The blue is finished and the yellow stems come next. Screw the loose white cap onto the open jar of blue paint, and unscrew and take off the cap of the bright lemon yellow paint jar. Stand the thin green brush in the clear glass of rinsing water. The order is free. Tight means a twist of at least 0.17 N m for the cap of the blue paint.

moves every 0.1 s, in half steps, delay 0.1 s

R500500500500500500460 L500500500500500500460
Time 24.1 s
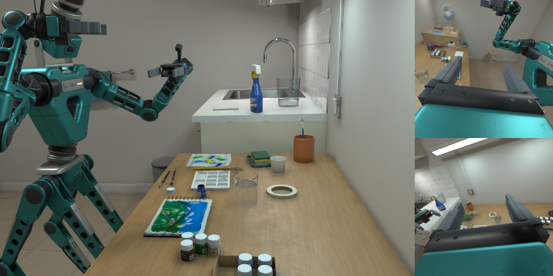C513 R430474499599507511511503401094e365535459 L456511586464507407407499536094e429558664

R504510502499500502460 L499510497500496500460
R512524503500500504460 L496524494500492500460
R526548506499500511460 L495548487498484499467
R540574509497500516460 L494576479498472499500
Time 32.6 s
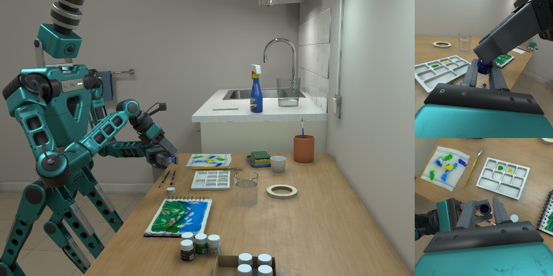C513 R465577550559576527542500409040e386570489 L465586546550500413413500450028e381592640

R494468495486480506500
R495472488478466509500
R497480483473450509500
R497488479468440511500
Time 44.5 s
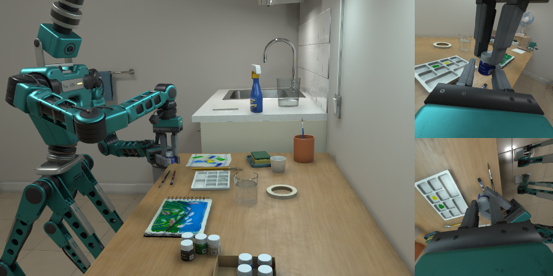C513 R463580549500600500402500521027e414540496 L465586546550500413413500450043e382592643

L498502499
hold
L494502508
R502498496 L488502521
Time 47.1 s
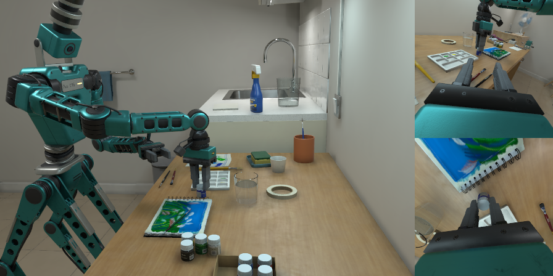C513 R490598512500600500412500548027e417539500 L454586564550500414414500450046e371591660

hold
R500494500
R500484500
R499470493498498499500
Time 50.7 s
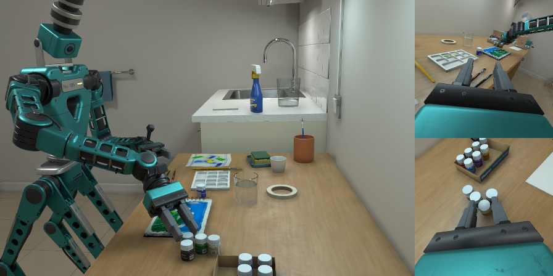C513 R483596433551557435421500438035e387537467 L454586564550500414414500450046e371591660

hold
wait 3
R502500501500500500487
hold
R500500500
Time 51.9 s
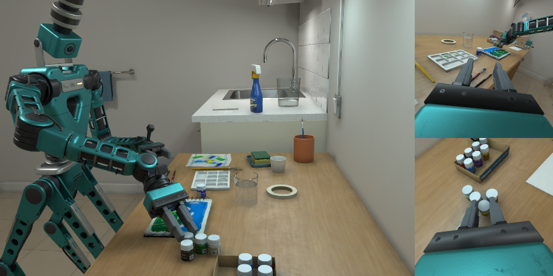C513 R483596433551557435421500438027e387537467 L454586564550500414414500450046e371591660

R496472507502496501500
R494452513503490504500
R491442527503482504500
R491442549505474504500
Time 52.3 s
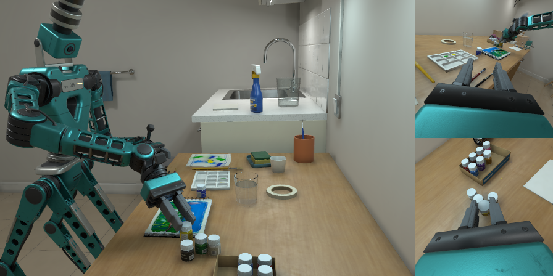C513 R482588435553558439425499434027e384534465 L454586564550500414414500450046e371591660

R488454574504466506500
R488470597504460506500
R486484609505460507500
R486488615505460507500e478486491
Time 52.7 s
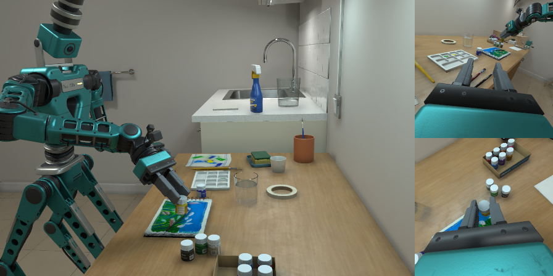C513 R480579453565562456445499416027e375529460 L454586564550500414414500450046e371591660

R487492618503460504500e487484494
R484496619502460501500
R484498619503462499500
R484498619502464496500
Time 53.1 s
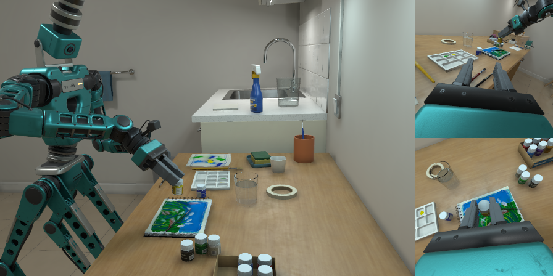C513 R476578479573565479473499404027e371526459 L454586564550500414414500450046e371592660

R483500621501464494500
R483500621501464494500
R481500620502466496500e521510508
R482500618502466496500e527504509
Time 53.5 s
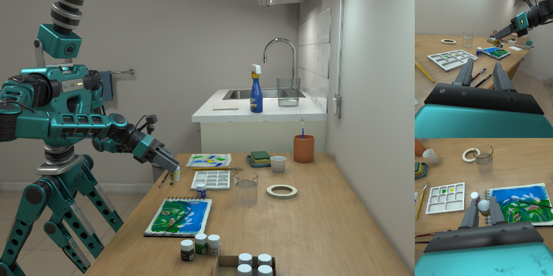C513 R472577506579562500499500400027e373528459 L454586564550500414414500450046e371592660

R482500618500464496500 L502500496
R479500619500464496500 L506500487
R479500615502468496500 L515498474500500500503
R482498605503470495500e540514522 L522498460
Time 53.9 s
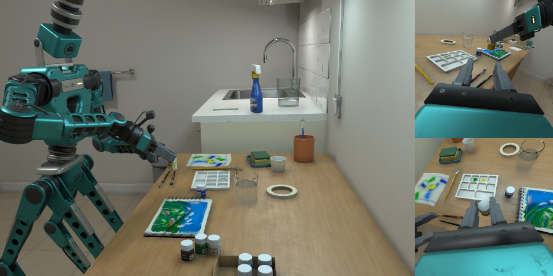C513 R467577532578559521526500403027e380531462 L455586562550500414414500450046e371592659

R485498584500474496500 L526498451
R488498556501482498500 L528498447
R493500532501490498500 L527498453
L523498462
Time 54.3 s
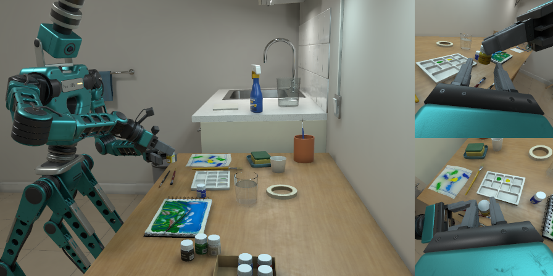C513 R464577549575557534542500409027e387534466 L461585551550499413413500450049e378593649

L515500474
L508500484
L504500491
R500500500
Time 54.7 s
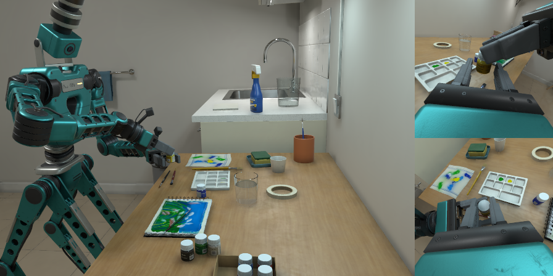C513 R464577549575557535542500409027e388534467 L464585546550499414414500450049e382592643

hold
L500500500
hold
L500500500500500500460
L500500500500500500460
L500500500500500500460
L500500500500500500460
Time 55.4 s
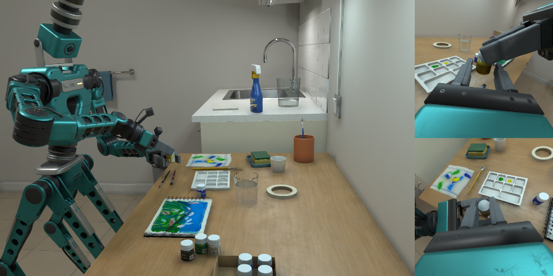C513 R464577549575557535542500409027e388534467 L465585546550500414414500450046e382592642

L500500500500500500463
hold
hold
hold
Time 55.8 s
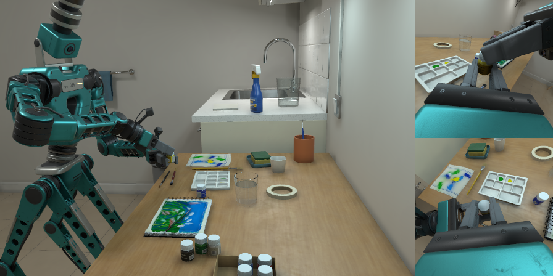C513 R464577549575557535542500409027e388534467 L465585546550500414414500450028e382592642

hold
hold
R502500501500500500515
hold
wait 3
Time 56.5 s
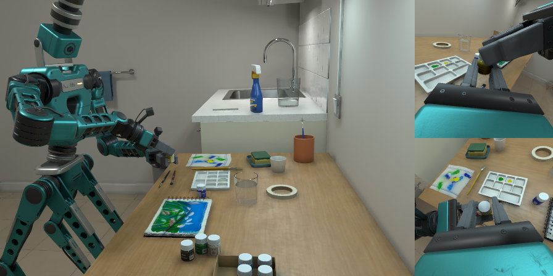C513 R464577549575557535542500409041e388534467 L464585546550500413413500450028e382592642

hold
R498498499501500503500
R498492499498502508500
R501488498496510518500
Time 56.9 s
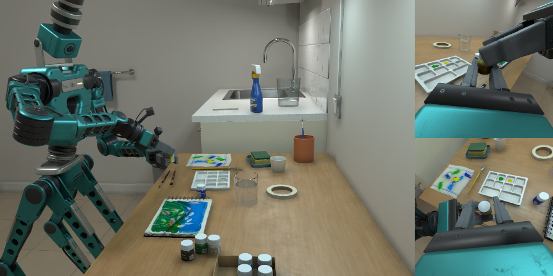C513 R464577549574558534542501409042e388534467 L464585546550500414414500450028e382592642

R501486498497520530500
R500490496499534542500e553466528
R500496496502548550500
R499498497505556554500
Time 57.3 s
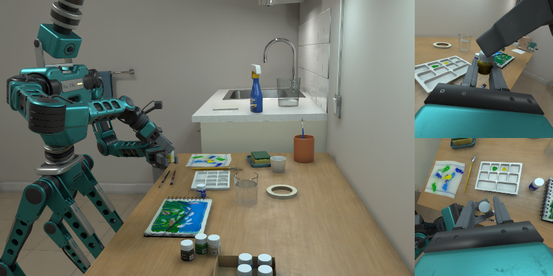C513 R464574549562576520522508403042e396528471 L465585546550500414414500450028e382592642

R498500499505558554500
R498500499505558554500
R497498501505558554500
R495498502507560550500
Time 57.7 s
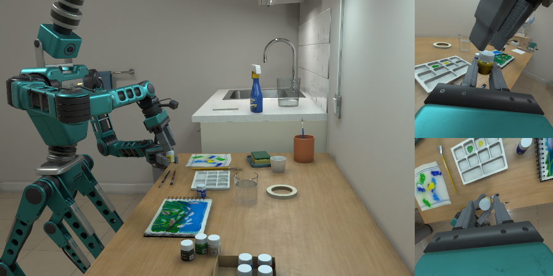C513 R464574548530595502473511404042e409525482 L465585546550500414414500450028e382592642

R496498503506564543500
R498500504506568529500e521494530
R499504502504572515500
R498504499501576507500
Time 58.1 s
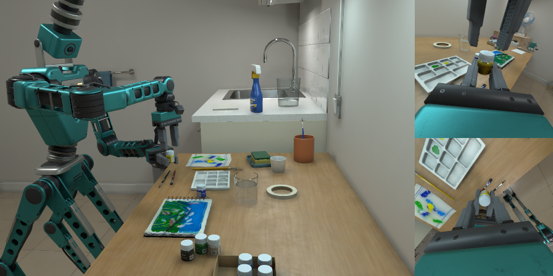C513 R463574549502600500428501431042e416524491 L465585546550500414414500450028e382592642

R500506500501578503500
R500508500500578500500
R500510500500580500500
R500512500500576500500
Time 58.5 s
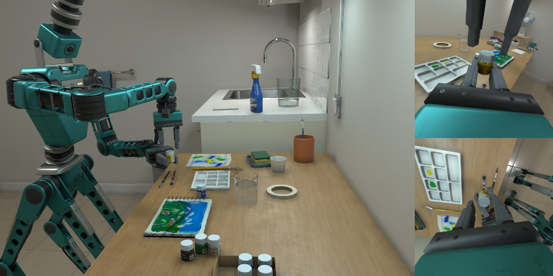C513 R463575549500600500401500484042e416525492 L465585546550500414414500450028e382592642

R500514500500568500500
R500514500500552500500
R500510500501534498500
R500506500501518498500
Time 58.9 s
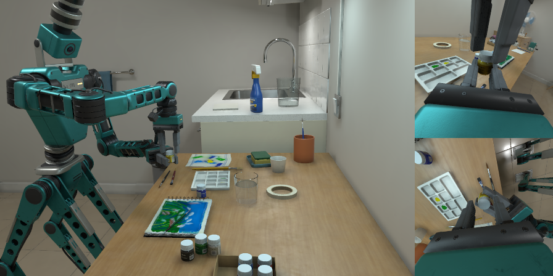C513 R463578549500600500405500530042e416527493 L465585546550500414414500450028e382592642

R500504500500508500500
hold
R500500500
hold
R500500500500498500492
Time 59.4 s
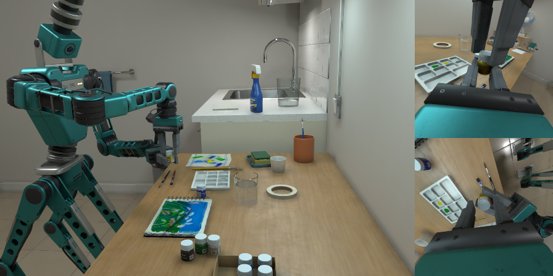C513 R463579549500600500406500535042e416528492 L465585546550500414414500450028e382592642

R499500497
R499502497500500500460
R498502499500500500460
R500500500500500500460
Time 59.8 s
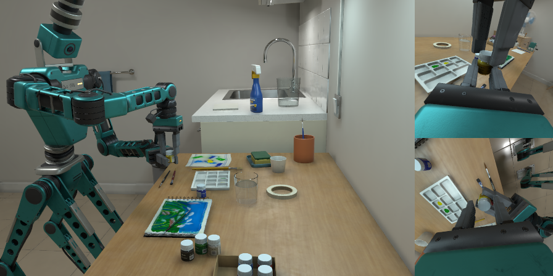C513 R463579549500600500406500535041e416528492 L465585546550500414414500450028e382592642

R500500500500500500463
hold
hold
R500498500500492500500 L500500500500502500500
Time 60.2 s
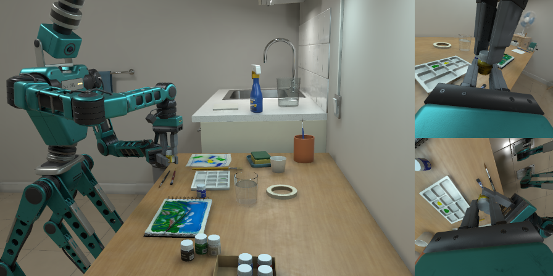C513 R463579549500600500406500535027e416528492 L465585546550500414414500450028e382592642

R500498500500476500500 L500500500500506500500
R500500500500448500500 L497500501502510501500
R498500499500414500500 L497500501502514501500
R498498499498396499500 L496500498499518502500
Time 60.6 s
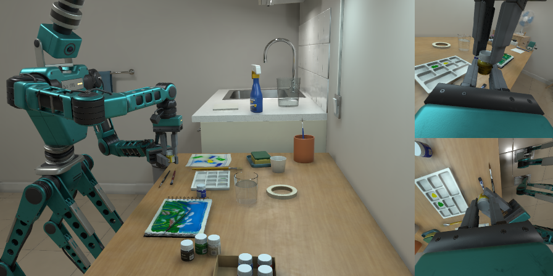C513 R463579549500600501400500508027e416528492 L465585546548500412412500452028e383592643

R500498500498392499500 L498500499500516500500
R500498500500394500500 L500500500500514500500
R500498500500396500500 L498500499500514500500
R500500500498396499500 L500502500502516501500
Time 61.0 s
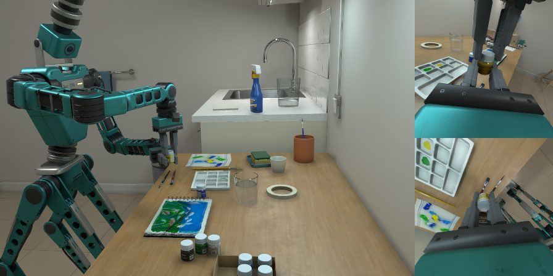C513 R463579549500600501426500433027e416527492 L464585546537500407407500463028e389591646

R500500500500396500500 L500502500502516501500
R500498500500394500500 L498500499500516500500
R498498499498396499500 L498500499500516500500
R498500499498396499500 L498502499502518501500
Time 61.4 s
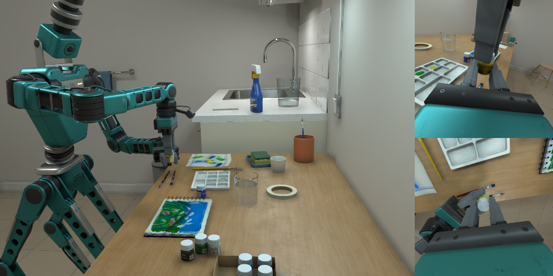C513 R463579549500600500497500400027e416526492 L464585545525500403403501475028e393589646

R500500500500394500500 L500502500501518503500
R500498500499396502500 L500500500501516503500
R500498500497396501500 L499498502500516500500
R500498500500396500500 L497500501500518500500
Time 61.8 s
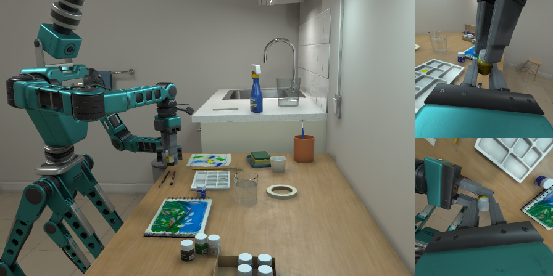C513 R463579549500600500569500428027e416525492 L463585545511500401401500489028e398587645

R499500497500396500500 L498502499502518501500
R499500497500394500500 L498502499502518501500
R500498500500394500500 L497500501500518500500
R501498498500396500500 L497500501500516500500
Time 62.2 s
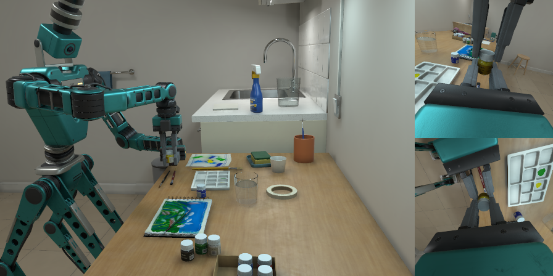C513 R463579549500600500600500501027e416524492 L463585545497500400400501503028e404585644

R501498498500396500500 L497500501502516501500
R501500498498396499500e502486501 L497500501502516501500
R500500500498396499500 L497500501500516500500
R500498500500396500500 L497500501500516500500
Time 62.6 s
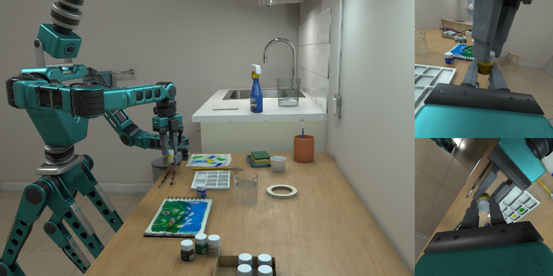C513 R463578549500600500569500572027e416522492 L462585545485500401401500515028e409581642

R501498498500396500500 L497500501500514500500
R501500498500396500500 L497500501500512500500
R500500500500396500500 L497500501500512500500
R503498499498396499500 L498500499500512500500
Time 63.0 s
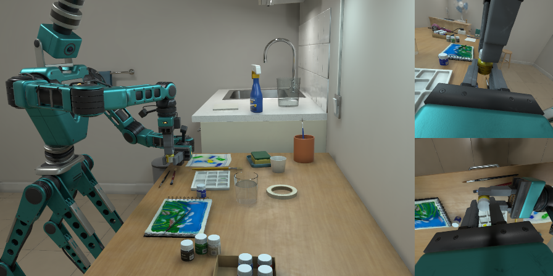C513 R463578549500600500496500600027e416522492 L462585546474500403403500526028e414578639

R503498499498396499500 L498500499500510500500
R500496500500418500500 L497500501500506500500
R500492500500462500500
R502490501
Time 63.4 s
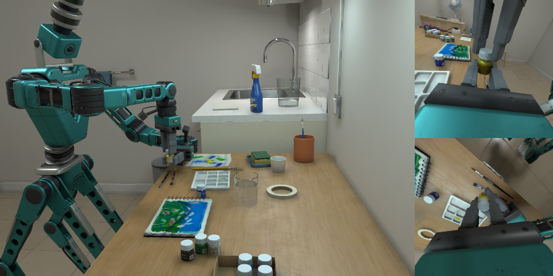C513 R463578549500600500435500576027e416521492 L462585546469500405405500531028e417576637

R502494501
hold
hold
R500492500
R501486498
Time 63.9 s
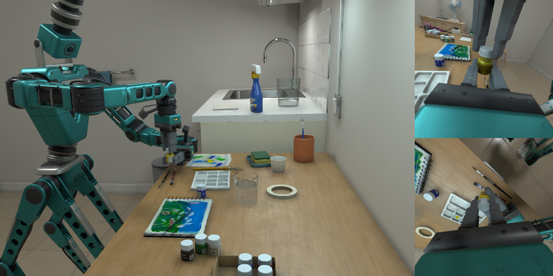C513 R463577549500600500435500576027e416520492 L462585546469500405405500531028e417576637

R499482493500510500500
R497480487500526500500
R498486477500544500500
R497492465500560500500
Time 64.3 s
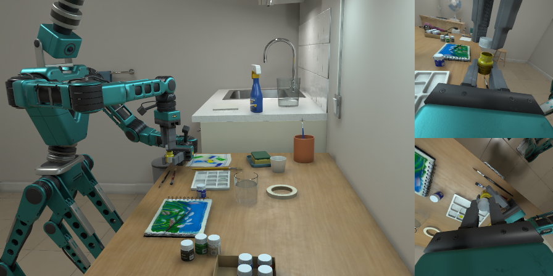C513 R463573547500600500442500582027e416519491 L461585546469500405405500531028e417576637

R498498459502570501500 L503500499500496500500
R496502458500576500500 L503500499500490500500
R496506458500578500500 L503502499500482500500
R497512461500578500500 L503500499500474500500
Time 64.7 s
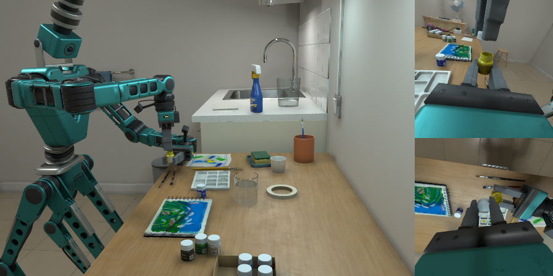C513 R462572539500600500491500600027e412519485 L462585545472500404404500528028e416577638

R497520465500578500500 L503500499500468500500
R498528468500580500500 L504500500500466500500
R499532470500580500500e484508483 L504500500500466500500
R499536470500580500500 L504500500500466500500
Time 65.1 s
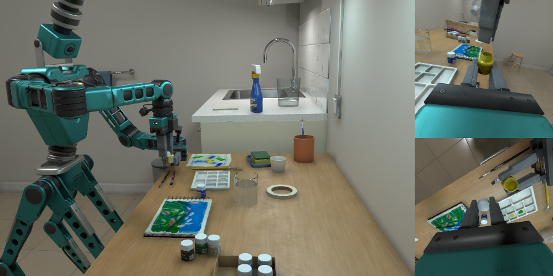C513 R462576531500600500550500587027e408521480 L463585545495500400400500505028e406584644

R498536472500580500500 L504500502498466499500
R497536470500582500500 L504500502500466500500
R498536472500580500500 L504500500500466500500
R498538472500578500500 L504500500500466500500e456514499
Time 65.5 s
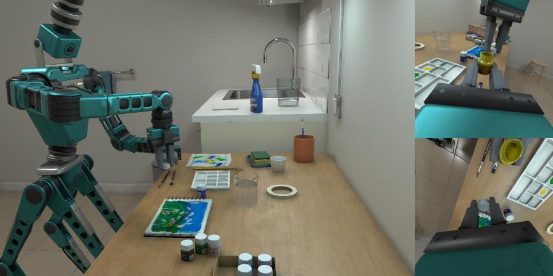C513 R461584524500600500591500541027e405524477 L464586546521500402402500479028e396588647

R499546479500574500500 L504500502500468500500
R499552484500570500500 L504498502500470500500
R498556490500556500500 L502500501498478499500
R500554496498542499500 L500500500498486499500
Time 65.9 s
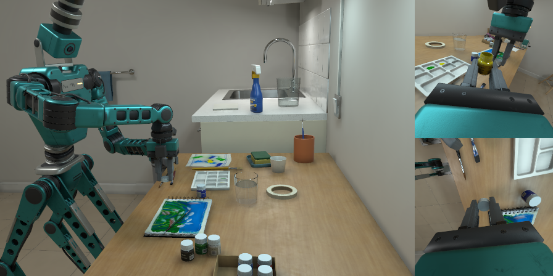C513 R461594519500600500599500485027e402529476 L465585546545501411410500455028e387591646

R501542498498526499500
R500528500501512498500
R499516502
R500508500500502500500
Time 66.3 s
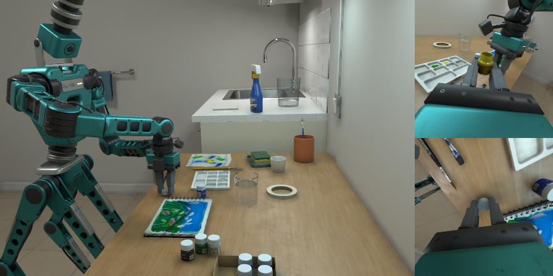C513 R461604519500600500593500464027e402533477 L465585546550500413413500450028e384592644

hold
hold
hold
R500500500500500500515
hold
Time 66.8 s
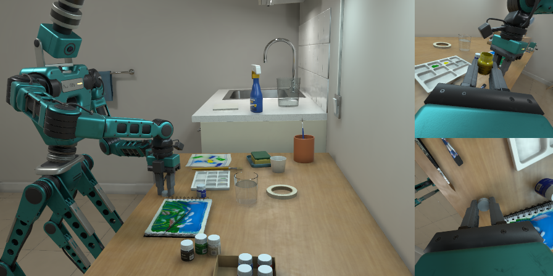C513 R461605519500600500593500463027e402534477 L465585546550500413413500450028e384592644

hold
hold
hold
hold
R500494500
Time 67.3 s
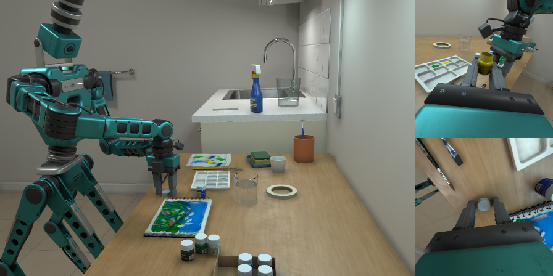C513 R461605518500600500593500463042e402534477 L465585546550500413413500450028e384592644

R500486500
R501470503502502496500
R502450510505508494500
R500430518511518487500
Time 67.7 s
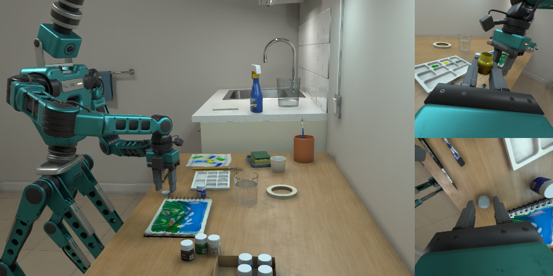C513 R461600519502600501592499461042e402532476 L465586546550500413413500450028e384592644

R499416529517526479500
R502406537521534470500e465468467
R504406542525540468500
R501418552529542468500
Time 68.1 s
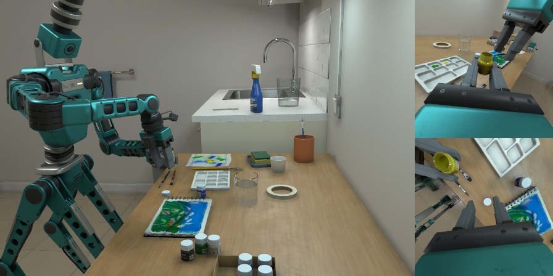C513 R461581526522597512580489441042e396526470 L465585546550500413413500450028e384592644

R499440562535542466500
R499466566538540468500
R501488570539538470500
R504508564534530477500
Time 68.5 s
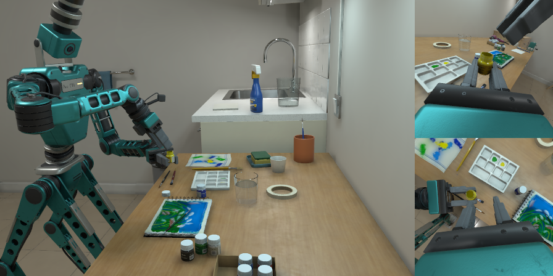C513 R461569540551583525554491417042e390526467 L465585546550500413413500450028e384592644

R509522549524520483500
R513530529513510491500
R514530516506504496500
R514522507
